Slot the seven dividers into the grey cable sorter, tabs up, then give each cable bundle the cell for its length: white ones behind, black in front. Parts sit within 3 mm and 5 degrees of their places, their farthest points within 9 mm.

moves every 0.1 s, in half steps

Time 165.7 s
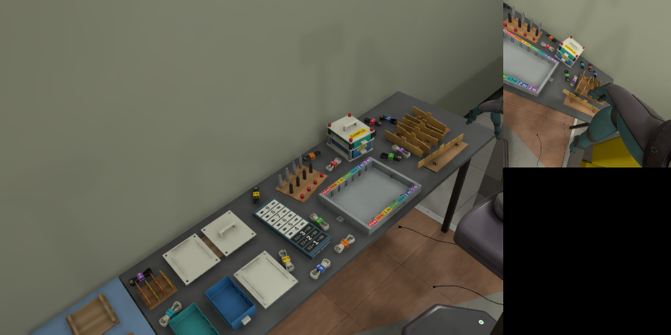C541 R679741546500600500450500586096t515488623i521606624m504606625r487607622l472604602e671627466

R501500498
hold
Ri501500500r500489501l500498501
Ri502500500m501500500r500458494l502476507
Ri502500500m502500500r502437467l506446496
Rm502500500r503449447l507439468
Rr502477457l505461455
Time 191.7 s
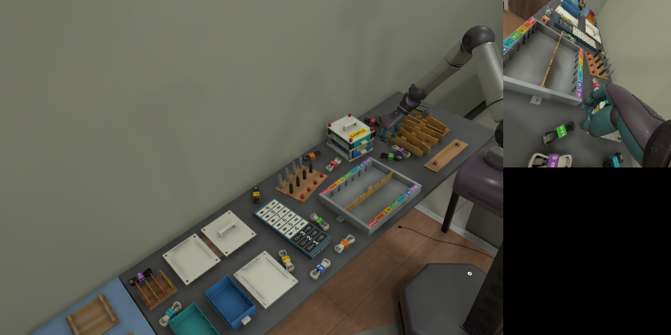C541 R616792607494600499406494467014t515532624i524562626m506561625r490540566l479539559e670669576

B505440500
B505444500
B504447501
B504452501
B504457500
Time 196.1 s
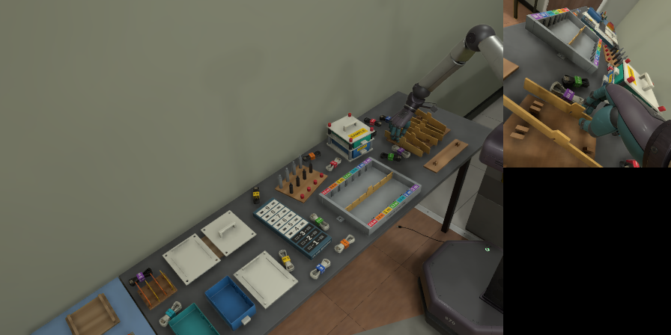C541 R634810628494600496416493446012t515533624i524560626m506560625r490540566l479539559e691687614

Rt500504500i500494500m500495500
Rt500504500i500496500m500495500
Ri500495500m500495500
Rt500504500i500495500m500495500
R501496498t500501499i500499499m500499499
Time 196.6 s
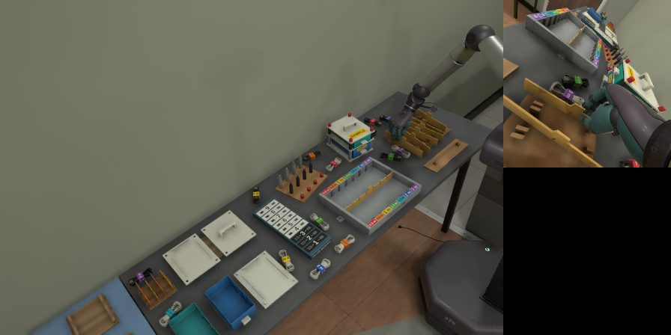C541 R634810628494600496416493446001t515537625i524553626m507553626r490540566l479539559e691687614

R503490499t501506498i499498499m500498498r500500499l500500499
R503478499t501511496i499497498m499496497r500500497l501500497
R503464499t501512496i499496498
R501444498i499495498m499494498r500500497
R501418498r500500497l501500498
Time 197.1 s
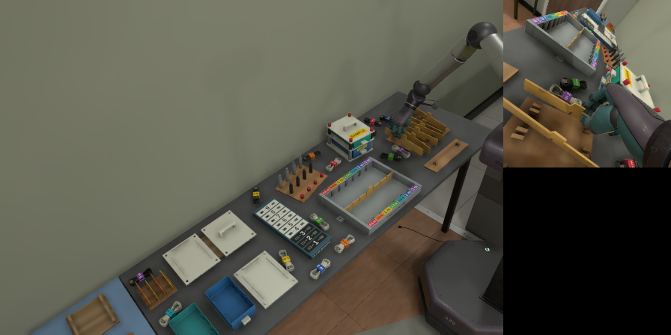C541 R634806628494600496416493446000t515539624i524553625m506553625r490540563l479539557e692683613

R496406480m500494497l500500498
R487416445r500500497l500500498e499420462
R476440408498498499500m500495497l500500498e490432462
R467466381498496499500r500501497l500501498e483450467
R458484371498496499500e480464472
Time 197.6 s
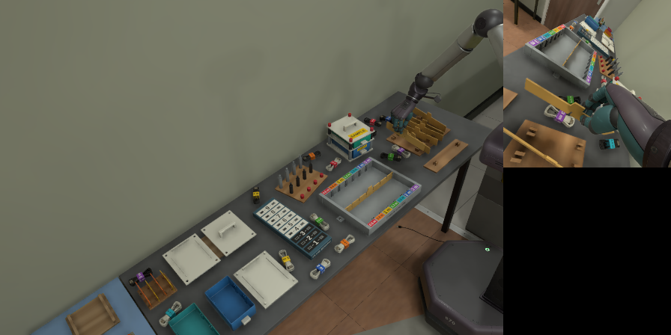C541 R631792618494600496417493445000t515539624i524553625m507552625r490540559l479539553e692669607

R454494366498496499500e473476478
R447498367498496499500i498495498r500501499l500501499e466486479
R438498372498496499500e459492480
R427498376498494499500e450500480
R418498380r499501499l500501499e441506480
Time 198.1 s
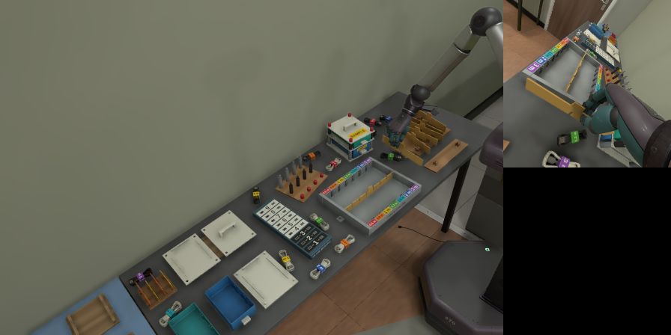C541 R620791592495600495418493443000t515539624i523553625m507552625r490541557l478541552e685665602

R413500391497494501500e434512477
R411504403
R420512421497496501500
R439528442
R461536461
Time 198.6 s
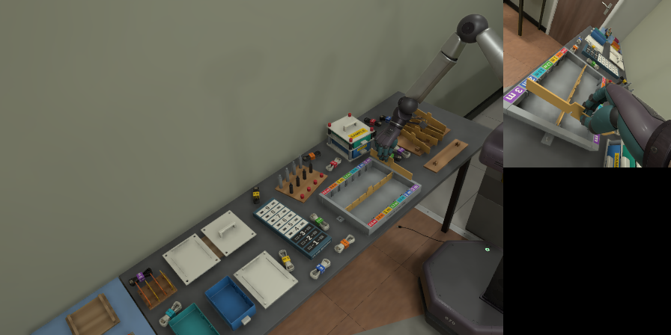C541 R603793574496600493420493440000t515539624i523553625m507552625r490542556l478542551e672669598

R481536480
R493524492
R499514497
hold
hold
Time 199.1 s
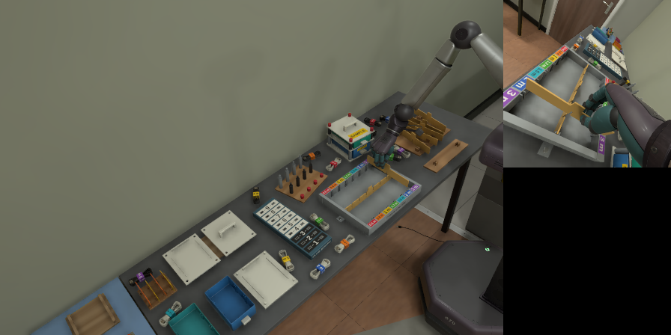C541 R600798572496600493420492440000t515539624i523553625m507552625r490542556l478542551e670675600

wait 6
R504498502
hold
hold
R504504500500496500500
R503510499500490500500
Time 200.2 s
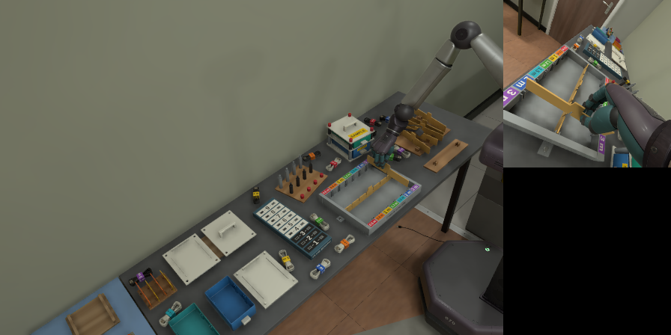C541 R601799572496600493420492440000t515539624i523553625m507552625r490542556l478542551e670675600

R503512499498488499500
R501510498
R501510498499494502500
R503514499
R504514500503498504500
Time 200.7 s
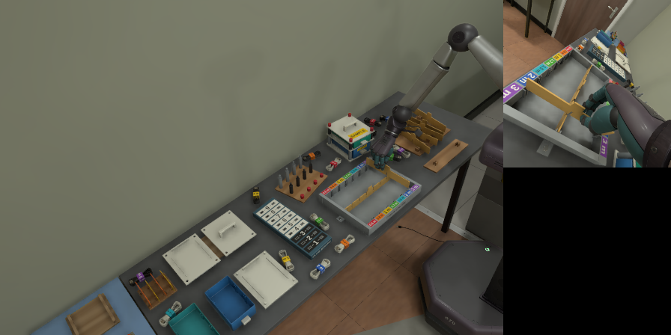C541 R601801572496600492424492436000t515539624i523553625m507552625r490542556l478542551e668677600

R505514498
R504514495505500504500
R504512495505500504500
R504510497505500504500
hold
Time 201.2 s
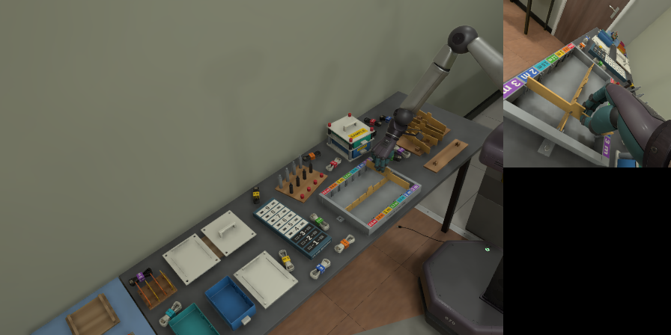C541 R601804571494600495424492435000t515539624i523553625m507552625r490542556l478542551e669680602

R503502499
hold
hold
Rt501514495i499493497m499494497r500501500
R505500498499500497500t503526489i497487495m499488494r500501501l501499501
R507502495495500496500t505536480i496482491m498483490
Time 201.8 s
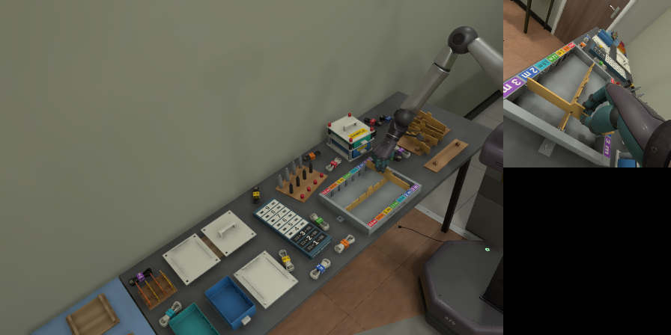C541 R601804571493600495424492435000t515540624i523553625m508552625r490543557l478541552e670681603

R507506495494500495500i496481491
R504510495494500495500t504536480i496480490m496481489r500500499l500501499
R503512499494500495500t505535480
R502514501
R502514501e485512495
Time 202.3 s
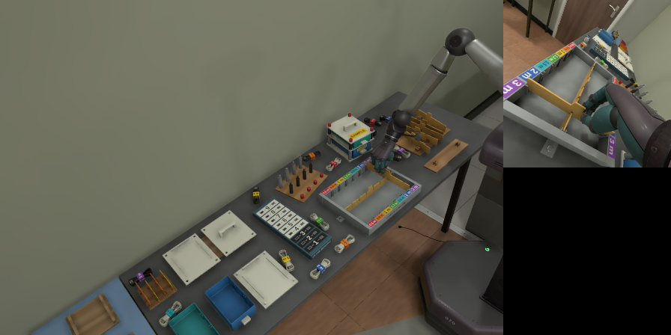C541 R601806571497600491424492436000t514540623i523552625m506552625r490543556l478542551e667682602

R501514503
R501516503
R501516503
R504516502
R504516502
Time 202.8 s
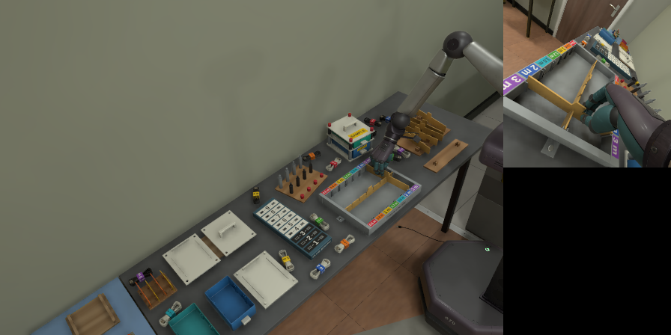C541 R601810571497600491424492436000t515540623i523552625m506552625r490543556l478542551e665684601

R504516502502500501500
R502516501
R503516499
R502514501
R504514502502500501500
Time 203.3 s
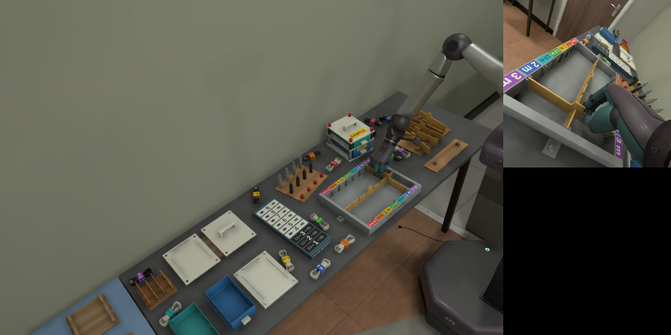C541 R601812571496600491424492435000t515541623i523552625m506552625r490543556l478542551e665687602

hold
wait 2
R504510502t505532483i496482492m498483490
R504506502t502516494i498492497m499492496
R504504502t500499500i500501500m500501500
R504500502t500497500i501502500m500502500
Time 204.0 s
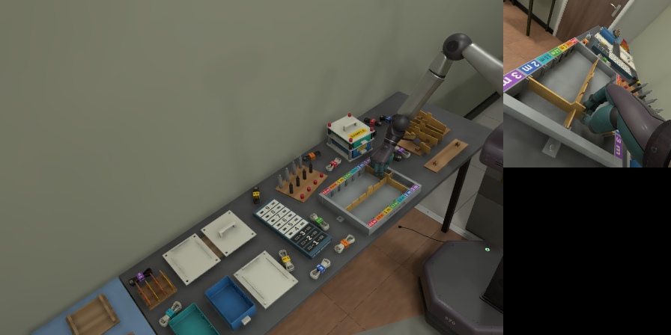C541 R601812571496600492424492435000t515539624i523554626m506553625r490543556l478542551e666687602

R504498502t500496500i500504500m500504500
R503492499t500493500i500508500m500508500r500498502l500499501
R503480499i500508499m500509499r500499504l501498505
R503466499t500497501i500504500m500505500l500499503
R503446499m500501500r500499506l501499505
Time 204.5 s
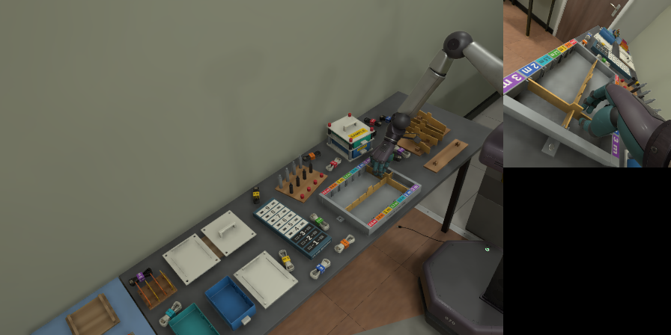C541 R601809572496600492424492435015t515532624i523562625m507563625r490542560l478540554e666685602

R505430504i500499500l501499504
R523426527500504500500r500499505l501499504e528428485
R543434554502508501500r500500502e546436496
R564454583502510501500r500500502e561452512
R580474601502512501500l500500501e571470523
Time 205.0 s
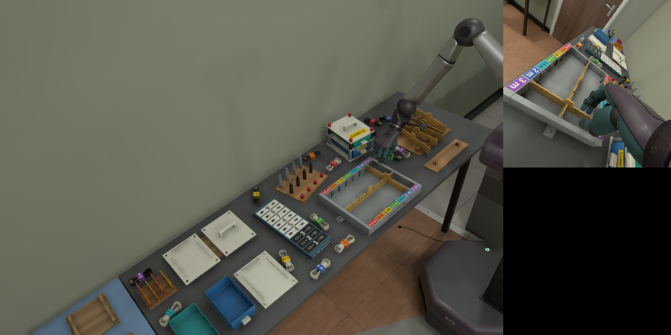C541 R607797580496600493422492438014t515533625i523561625m506562625r490540566l479539559e673673601

R588488612502514501500e572480526
R591496615502516501500
R591498615502516501500
R591498615502514501500
R592498618503514499500
